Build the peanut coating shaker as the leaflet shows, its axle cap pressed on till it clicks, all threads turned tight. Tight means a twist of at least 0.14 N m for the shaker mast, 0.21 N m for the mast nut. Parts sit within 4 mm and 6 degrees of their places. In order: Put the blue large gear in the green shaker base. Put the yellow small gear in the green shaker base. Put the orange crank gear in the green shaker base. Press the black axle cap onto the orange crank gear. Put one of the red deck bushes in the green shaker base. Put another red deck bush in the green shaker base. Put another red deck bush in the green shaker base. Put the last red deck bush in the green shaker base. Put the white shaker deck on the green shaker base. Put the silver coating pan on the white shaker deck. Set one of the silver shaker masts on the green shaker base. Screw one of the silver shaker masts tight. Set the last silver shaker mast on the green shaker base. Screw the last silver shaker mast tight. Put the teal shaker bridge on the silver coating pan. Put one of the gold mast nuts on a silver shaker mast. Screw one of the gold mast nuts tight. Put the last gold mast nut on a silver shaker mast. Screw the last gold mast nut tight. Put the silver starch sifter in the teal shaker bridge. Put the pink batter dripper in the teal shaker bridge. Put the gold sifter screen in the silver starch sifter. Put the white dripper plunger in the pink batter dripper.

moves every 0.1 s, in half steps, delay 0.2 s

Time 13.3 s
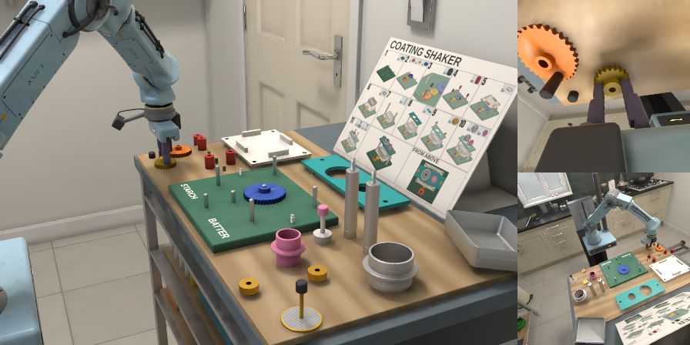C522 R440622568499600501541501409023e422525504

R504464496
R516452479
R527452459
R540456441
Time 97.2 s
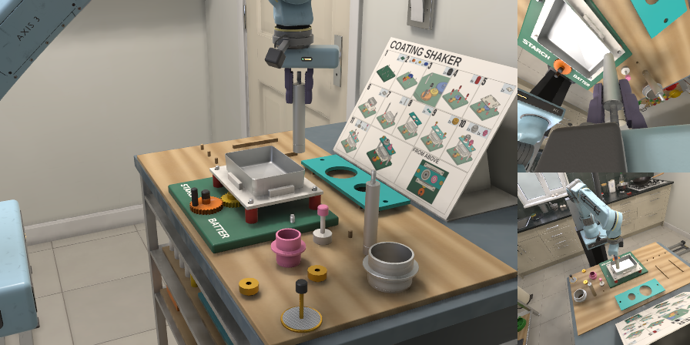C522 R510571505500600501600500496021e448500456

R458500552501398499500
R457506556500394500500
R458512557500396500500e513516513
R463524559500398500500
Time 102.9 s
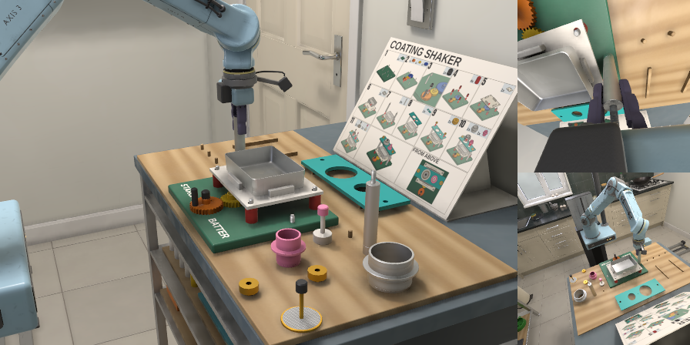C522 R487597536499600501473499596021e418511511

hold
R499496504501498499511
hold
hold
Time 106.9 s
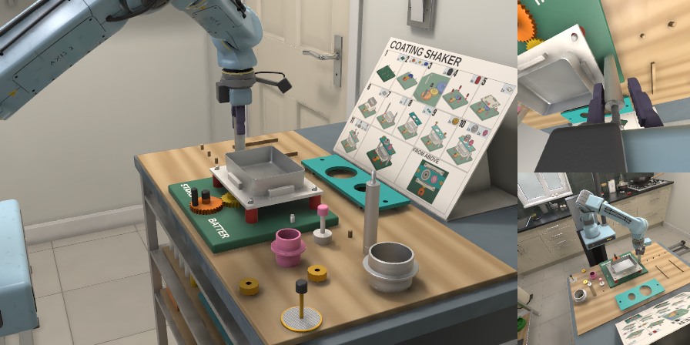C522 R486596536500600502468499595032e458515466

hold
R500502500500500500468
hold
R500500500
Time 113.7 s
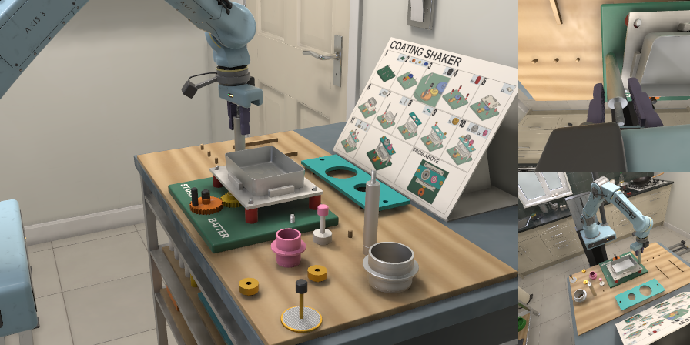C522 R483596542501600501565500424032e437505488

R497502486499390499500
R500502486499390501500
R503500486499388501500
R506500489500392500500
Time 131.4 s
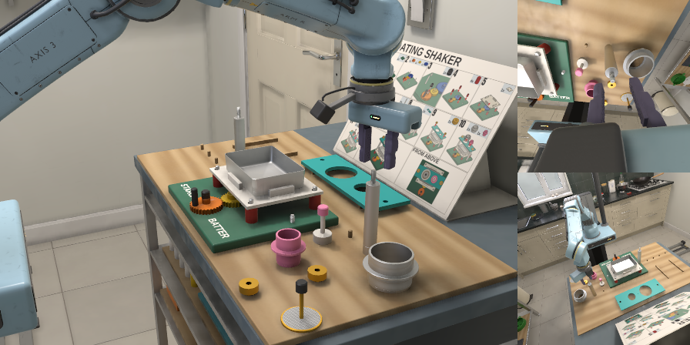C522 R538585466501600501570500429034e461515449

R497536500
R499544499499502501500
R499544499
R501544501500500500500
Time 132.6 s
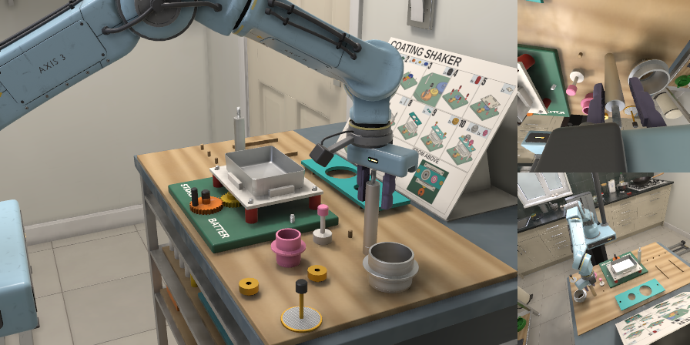C522 R538602465500600501569501428034e465521449

hold
hold
hold
hold
hold
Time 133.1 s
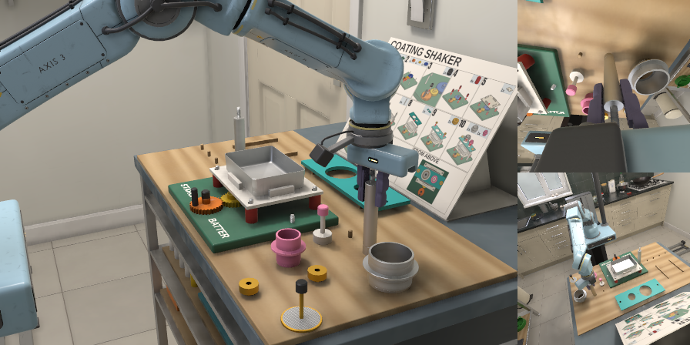C522 R538602465500600501569500428021e465521449

R500490500
R499470501500498500500
R493452504500484500500
R480442508500462500500
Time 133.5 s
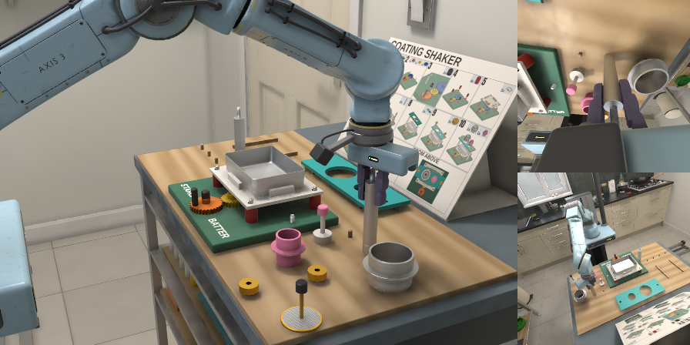C522 R538601465500600501569501428021e465521449

R467440512500436500500
R457442516501416501500
R455450519501404501500
R453458521500398500500
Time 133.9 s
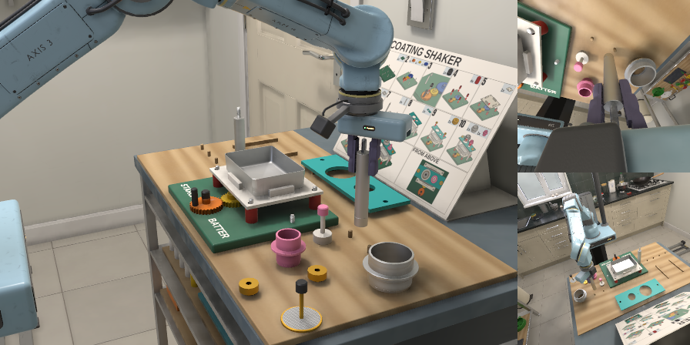C522 R533589467500600501590500457021e460513448

R454468522500398500500
R456480521500398500500
R459492521501398501500
R460502522501398501500
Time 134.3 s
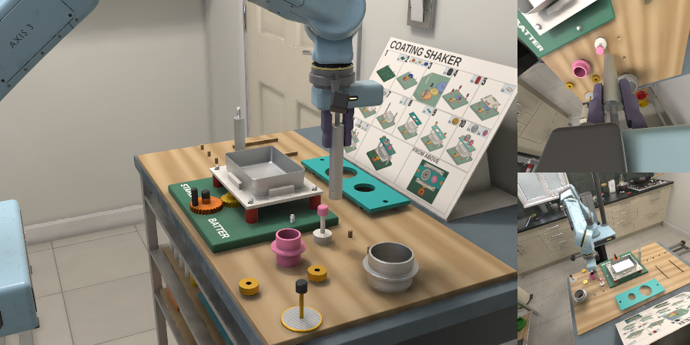C522 R523580472500600501595500531021e453503444

R463518525500398500500
R463532525500402500500
R469540522501414501500
R476542518501434501500
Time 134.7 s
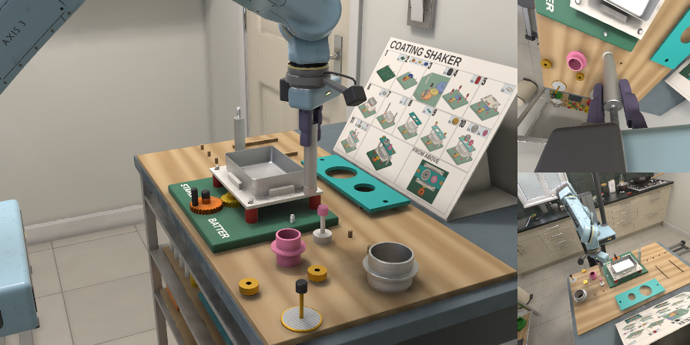C522 R514583477500600500546500589021e450500440

R484534513501456499500
R491516506501482499500
hold
hold
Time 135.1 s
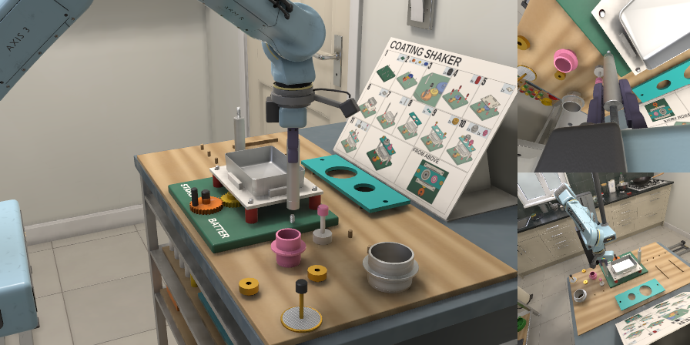C522 R510590480500600501504499600021e451502438

R501508501499500501500
R501518504
R501520504
R500516500
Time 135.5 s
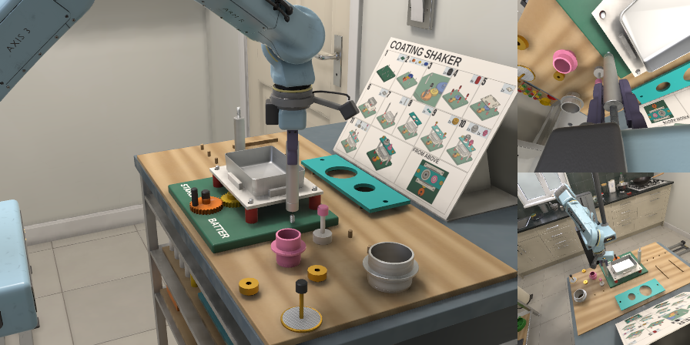C522 R510592481500600501504500600021e452502438

R499516499501500501500
R500518500
R500510500
hold
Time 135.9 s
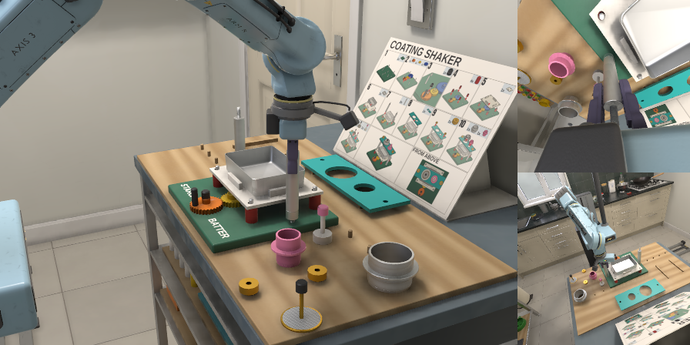C522 R510596481499600501504499600021e454504439

hold
R499504501499542499500
R494504503499586499500
R493504504499608499500
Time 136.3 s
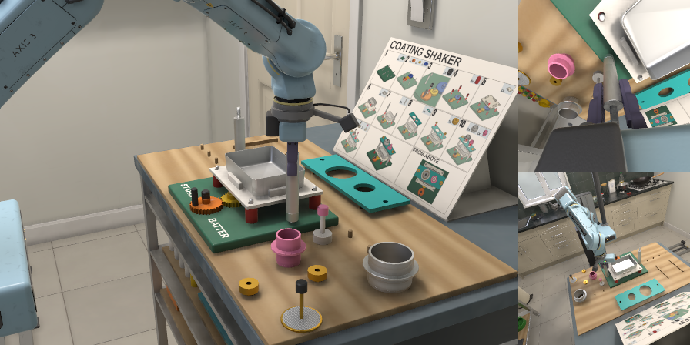C522 R509596481499600501507499600021e454505439

R493504507499610499500
R494502508499612499500
R496502510497612500500
R497502511497614500500
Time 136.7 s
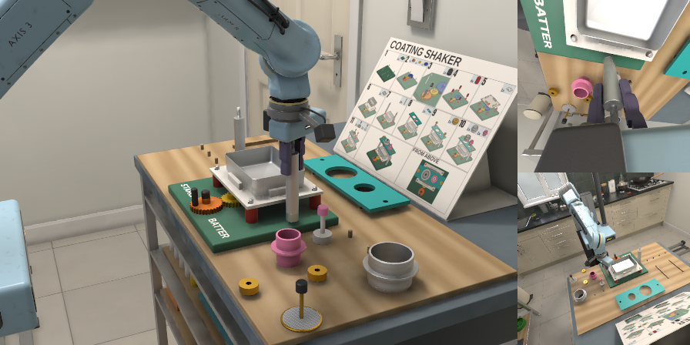C522 R508596482499600502575499566021e451502444

R500502511497614500500
R501502513499614501500
R504502513499614501500
R506502511499614501500
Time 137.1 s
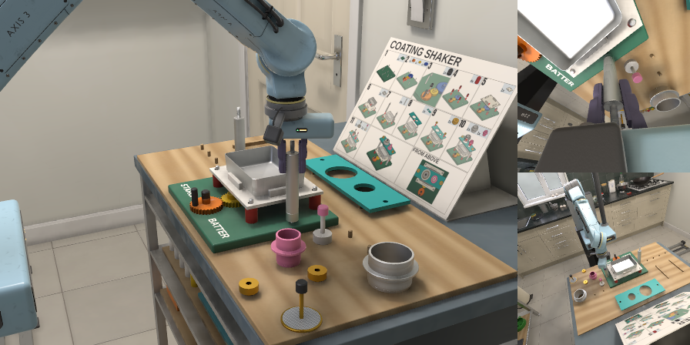C522 R507596484500600502599500486021e448499452

R507500510499614501500
R510500510499616501500
R510500507499614501500
R511500506500614500500
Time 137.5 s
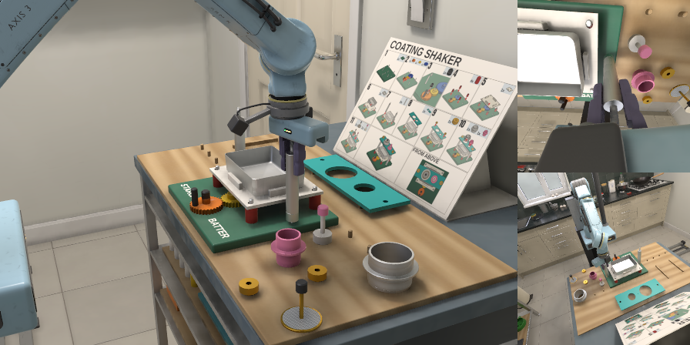C522 R508597486501600501554501416021e446499461

R511500503500616500500
R511500503500614500500
R511498500500614500500
R510498499500616500500e495512532
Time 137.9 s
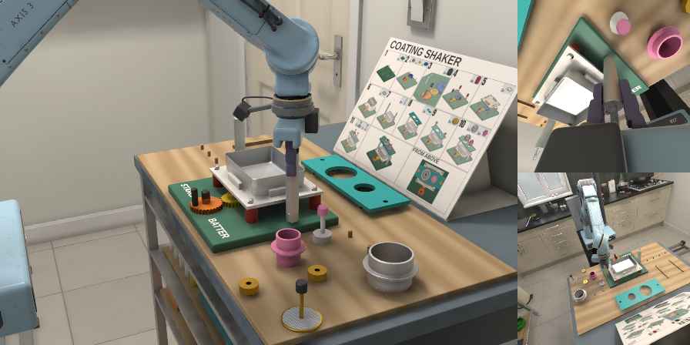C522 R511597486501600500472501404021e444501470

R509498497500614500500
R507498496501614499500
R504498496501616499500
R501496496501616499500
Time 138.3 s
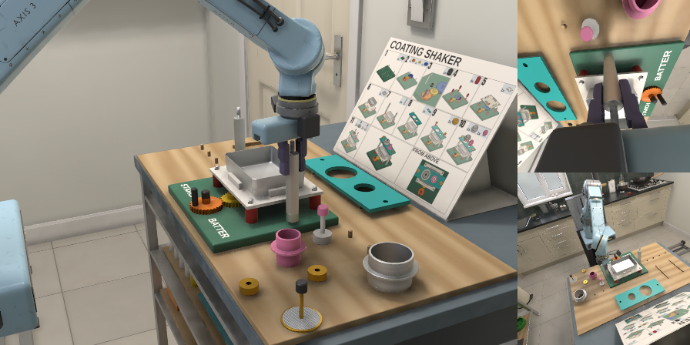C522 R512597484500600500409500459021e443504478

R500496494501616499500
R497496497500616497500
R496496499500616497500
R494496500500616497500
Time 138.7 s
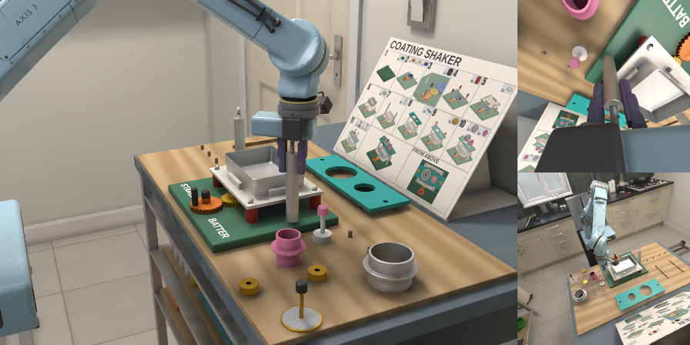C522 R512597482499600500410499543021e442507486

R493494501500614497500
R491494503500616497500
R491494506500614497500
R493494507500586497500
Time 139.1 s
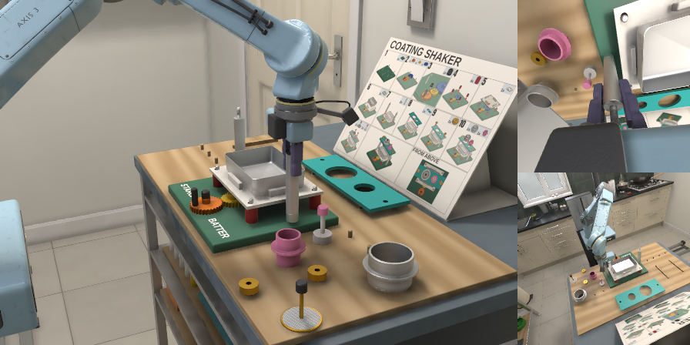C522 R510598480498600501474499596021e439512495

R497494508500540497500
hold
hold
R501494507500500497511
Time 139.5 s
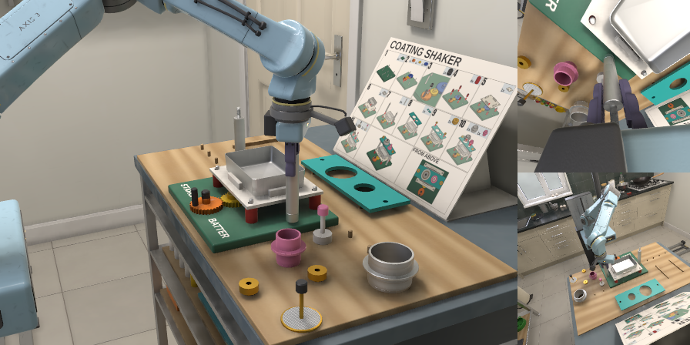C522 R509598480498600501524499597021e437517501

hold
hold
hold
hold
hold
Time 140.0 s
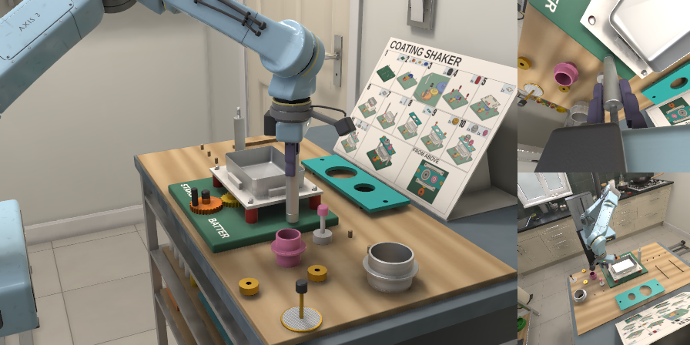C522 R509598480498600501524499597021e437517501

hold
hold
R501498507500488500500
R507494504500446500500
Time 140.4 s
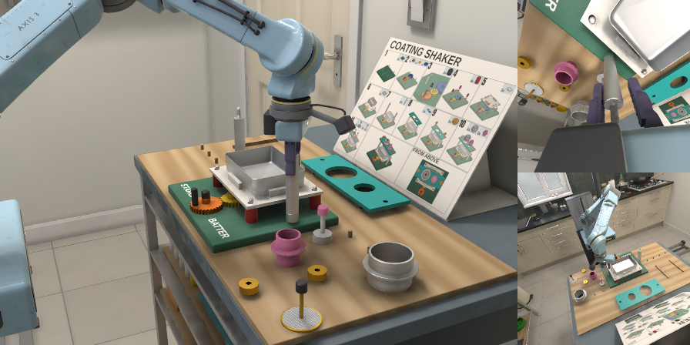C522 R509597480499600501524499597032e437517502

R513492502499404499500
R516494504501384499500
R513498507500382500500
R511500509500380500500
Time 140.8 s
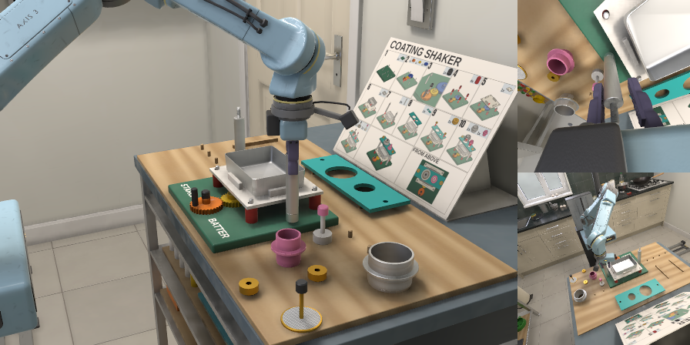C522 R510597480500600500488500599032e438513498

R510500510499384501500
R507500510500384503500
R506500511500388503500
R501500513500386500500
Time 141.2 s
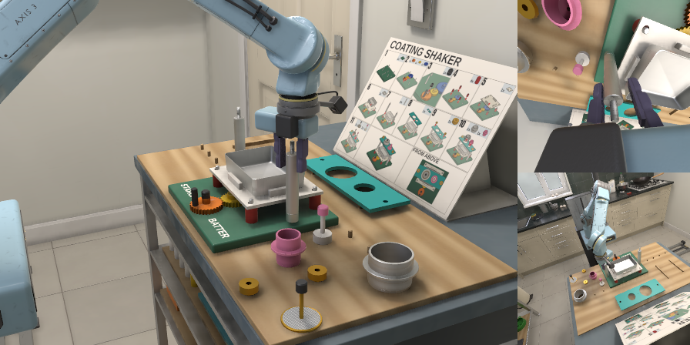C522 R513596482500600500415500553032e441508488

R498500513500386500500
R496500513499386501500
R494500511499384501500
R490502510500386500500
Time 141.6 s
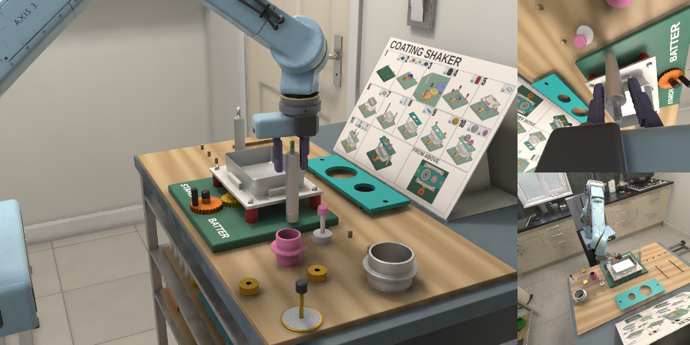C522 R513596485500600501404500471032e443505480

R487502507501386501500
R487500504499388501500
R487500501500384500500
R486500497500386500500
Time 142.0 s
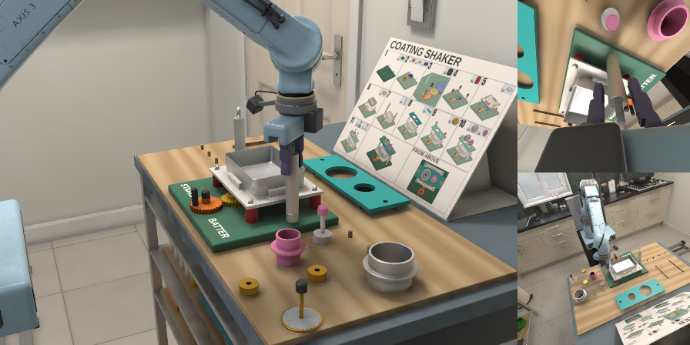C522 R511596487500600501460501408032e444502472

R486500494500386500500
R489502494499386501500
R489502491499386501500
R492500489501384501500
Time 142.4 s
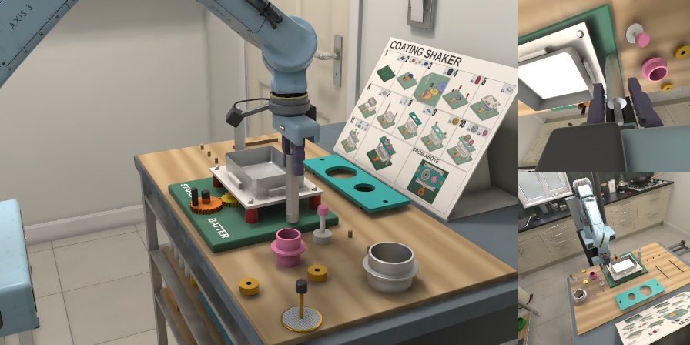C522 R508596487500600501544500410032e445499463

R493500487501384501500
R497500486500386500500
R500500486500384500500
R503500486501390501500
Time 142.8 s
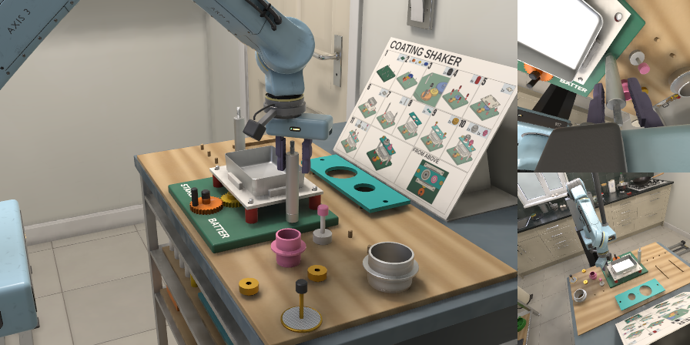C522 R506596485500600501597500475032e447499455

R506502486501388501500
R509502489500390500500
R509500492500392500500
R510500496501392501500
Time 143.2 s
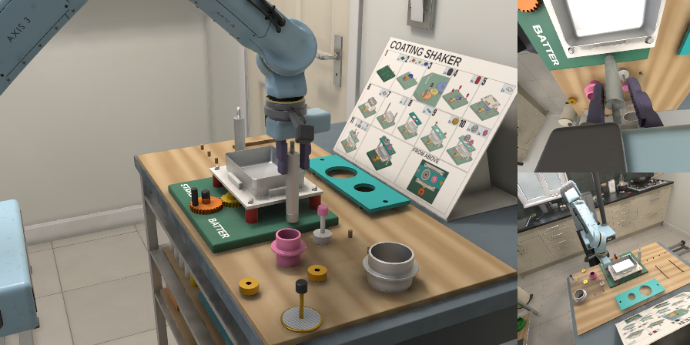C522 R507596482500600501582500557032e450500446

R513502499501394501500
R510502502500426500500
R504502501500468500500
hold
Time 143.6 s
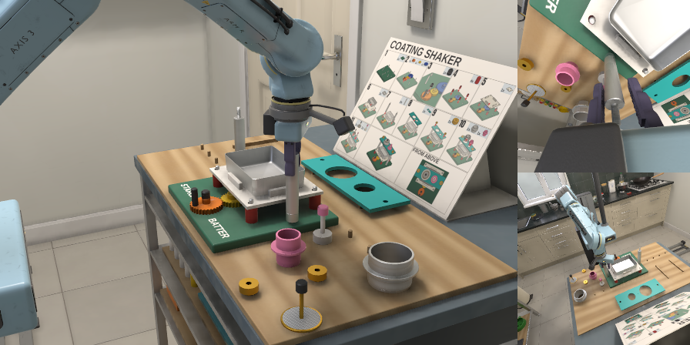C522 R509596481500600501516499599032e453504439

hold
R500500500500502500468
hold
hold
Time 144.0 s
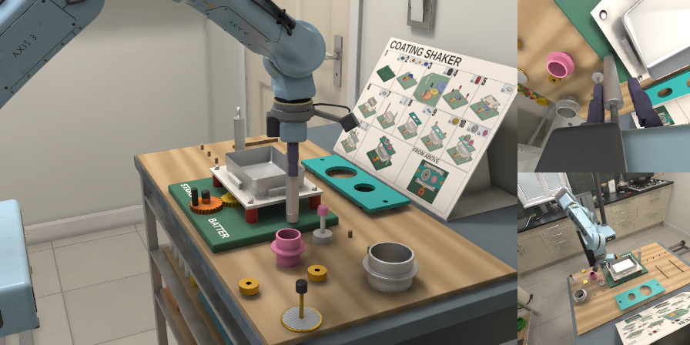C522 R510596481500600501502499600032e454505438

hold
hold
hold
R499500501500512500500
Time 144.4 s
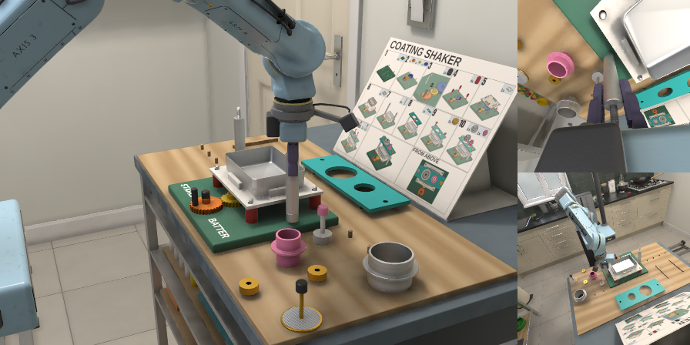C522 R510596481500600501502499600021e454505438

R496500501500552500500
R493498504500588500500
R491498506500604500500
R493498507499608499500
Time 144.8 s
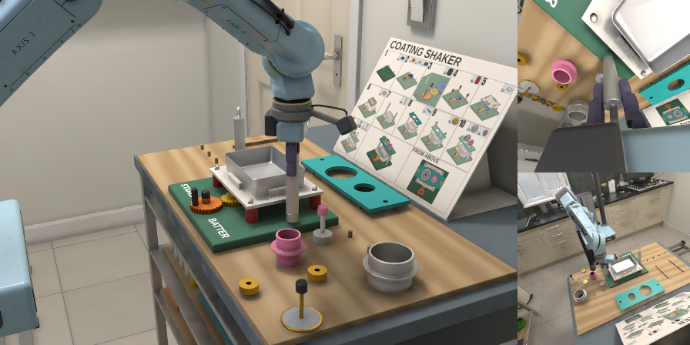C522 R509596481500600501528499596021e454504439

R493498510499610499500
R494498511499612499500
R497498511499610499500
R498498513499612499500
